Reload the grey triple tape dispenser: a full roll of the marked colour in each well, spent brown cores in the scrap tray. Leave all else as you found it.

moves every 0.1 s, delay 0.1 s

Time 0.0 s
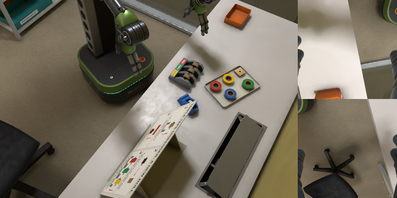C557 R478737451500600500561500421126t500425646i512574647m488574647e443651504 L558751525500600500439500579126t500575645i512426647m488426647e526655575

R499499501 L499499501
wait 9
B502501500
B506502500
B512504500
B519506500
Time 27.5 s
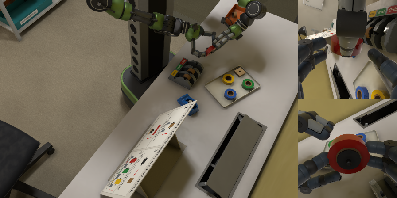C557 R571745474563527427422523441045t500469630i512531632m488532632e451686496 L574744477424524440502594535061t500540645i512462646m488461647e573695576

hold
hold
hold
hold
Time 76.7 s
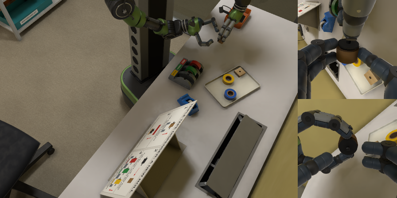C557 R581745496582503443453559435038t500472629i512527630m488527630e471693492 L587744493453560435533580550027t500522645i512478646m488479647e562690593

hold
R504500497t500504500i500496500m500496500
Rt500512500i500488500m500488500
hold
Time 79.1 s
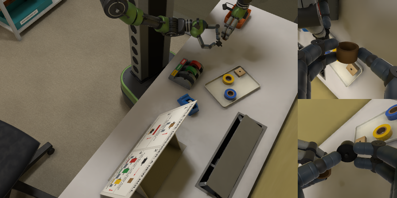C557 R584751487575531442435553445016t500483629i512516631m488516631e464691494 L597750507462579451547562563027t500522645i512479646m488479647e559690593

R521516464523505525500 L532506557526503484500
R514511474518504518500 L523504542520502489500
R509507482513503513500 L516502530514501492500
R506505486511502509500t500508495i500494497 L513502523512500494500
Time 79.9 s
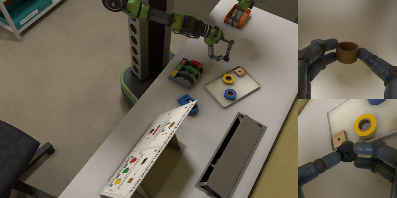C557 R592757475556569454417544465016t500483629i512516631m488516631e467692503 L610753529478596482557527577027t500522645i512479646m488479647e558690593

R511505478517504515500 L523503539519500491500
R514505471522505521500 L532505552525500489500
R516501467526505525500 L537505563530499487500
R514498467527503528500 L540504568533499486500
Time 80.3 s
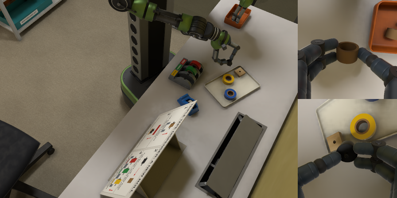C557 R595759469543583465410536474016t500483629i512516631m488516631e473694504 L617754541486599500559508581027t500522645i512479646m488479647e557690591

R509494470526500529500 L538503569534499486500
R503493474523497529500 L534503565532500488500
R497493480519495526500 L526506554527500490500
R495494485514495521500 L518508541520501493500
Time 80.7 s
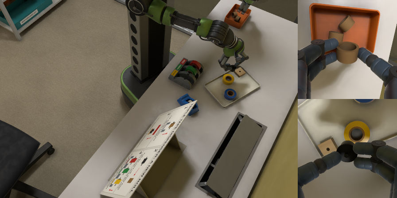C557 R598758460512599492402510481016t500483629i512516631m488516630e496695498 L629756565499593537556470577027t500522645i512479646m488479647e557691587

R495496491509496514500 L509507526513500495500
hold
L501501506
hold
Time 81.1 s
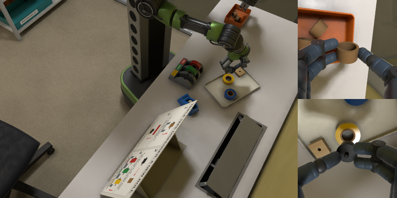C557 R596757458500600500403500478016t500483629i512516631m488516631e503694494 L632757571503588547555460573027t500522645i512479646m488479647e557691585

hold
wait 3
L498500500
hold
hold
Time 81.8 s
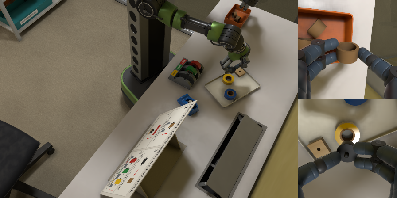C557 R596757458500600500403500478016t500483629i512516631m488516631e503694494 L632757571503588547555459573027t500522645i512479646m488479647e557691585

hold
R498517500500500495500 L500510496
R497533500501500491500t500511494i500492496m500493497 L500520492t500487496i500511497m500514495
R497538500501500491500i500491496 L501528491t500486496
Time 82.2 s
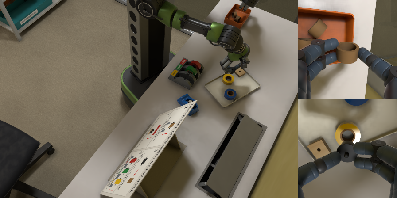C557 R596759458502600500403502477016t500483629i512516631m488516631e503694494 L632759571503588547555459573027t500522645i512479646m488479647e557691585

R497532500 L500530493
R498524500 L500525496499500500500
R498519501t500509496i500493497m500494498 L499519499t500489497i500508498m500511496
R499512501t500503498i500498499m500498499 L499511500t500496499i500503499m500504499
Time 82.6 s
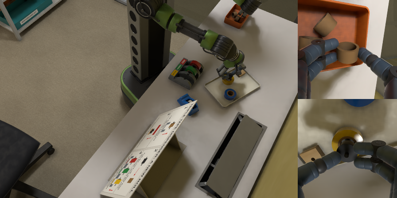C557 R596770458508600501403508478016t500483629i512516631m488516631e501694494 L632767568503588547555459573026t500522645i512479646m488479646e561693583

Rt500499500i500501500m500501500 Lt500501500i500499500m500499500
Rt500498500i500502500m500503500 Lt500502500i500497500m500497500
Rt500496500i500504500m500504500 Lt500502499i500495500m500496500
R500500500t500494500i500506500m500506500 Lt500503499i500493500m500495500
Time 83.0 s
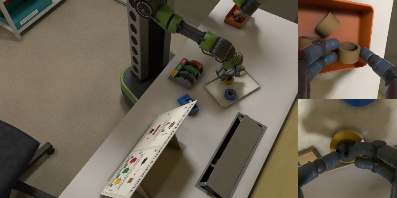C557 R596772458508600501403508478018t500482630i512517631m488517631e502694494 L632769568502589546555460573030t500526646i512480646m488478646e562693582

Rt500487500i500513500m500513500 Lt500504500i500490501m500494500
Rt500484505i500517505m500517505 Lt500504500i500487502
Rt500487505 Li500486502
Ri500508504 Lt500501500i500484502
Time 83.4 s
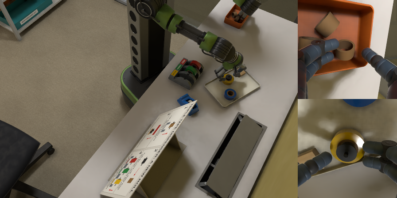C557 R596772458508600501403508478046t500468632i512531634m488531633e502694494 L632769568502589546555461573038t500530645i512479645m488472647e562693582

Lt500499500i500484502
Li500484502
Li500484502
Li500484502
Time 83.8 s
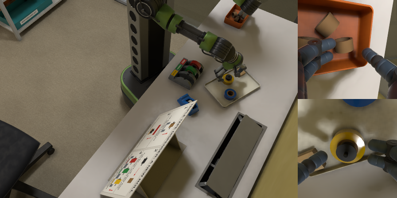C557 R596772458508600501403508478056t500463635i512536636m488536636e502694494 L632768568502589546555461574041t500530645i512474645m488471647e562693582

L500503501i500485502
R501501500500500502500 L500494501i500485502
R501503500499501505500 L499485500501500499500t500505500i500480501m500495500
R502505500499500507500 L497479495499500501500t500510500i500476500m500490500
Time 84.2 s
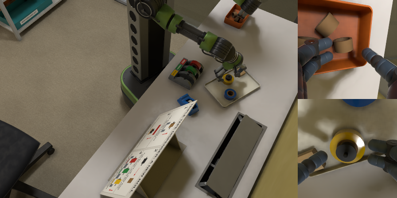C557 R596772458508600501403508478056t500463635i512536636m488536636e502694494 L632768568502589545555461574045t500530645i512465647m488471647e561693582

R501506500499500507500 L494478488496500504500i500488499
R500510501 L489481480491500509500i500503499
R499514501500500503500 L485485472488500512500i500510500
R499512501 L481487466485500515500i500510500
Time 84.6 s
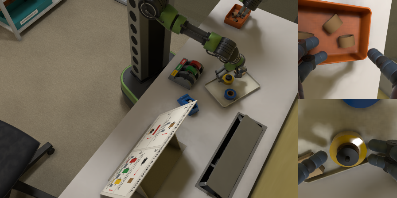C557 R596775458501600500403501478056t500463635i512536636m488536636e505694492 L630762564497591541557468575065t500539645i512453647m488462647e560692584

Rt500504495i500496495m500496495 L479489462483500517500
Rt500512495i500488495m500488495 L477490461481500518500
Ri500488496m500488496 L476491461480501518500
Rt500501501i500500501m500500501 L475491462480501518500
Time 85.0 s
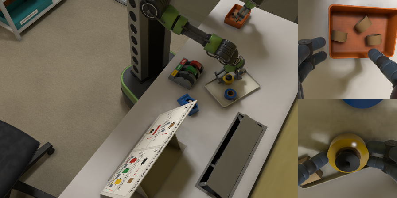C557 R596777458500600500403500478047t500467631i512531632m488531632e507693492 L624759552481595524561492579062t500540645i512460647m488461647e561692583

R499498500t500505499i500498500m500498500 L474491462480501518500
R499492500t500511497i500495499m500495499 L474491462480500518500
R499484500t500512496i500493498m500493498 L475491461479500518500
R499478500t500510496 L475491462479499518500
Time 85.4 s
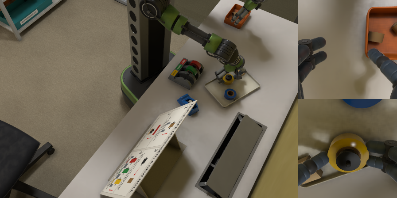C557 R596776458500600500403500478047t500468632i512532633m488532633e507693492 L616756540464593504560520577062t500540645i512461647m488461647e562693582

R498475500499500499500i500492497m500492497 L475490462479498517500
R495474497493499497500 L475491462479497517500
R490474493485498493500 L475491461479496517500
R480475490476497490500 L475491461479495517500
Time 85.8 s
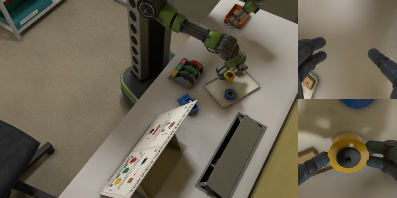C557 R596769457502600497403501477046t500468631i512532633m488531633e504694493 L608753527448584484553547571062t500540645i512461647m488461647e563693581

R471476488468495488500 L476491461480494517500
R462477489463493487500 L477491460481493517500
R457476491460491487500 L478491460482493517500
R454476496459489487500 L478490459483493517500
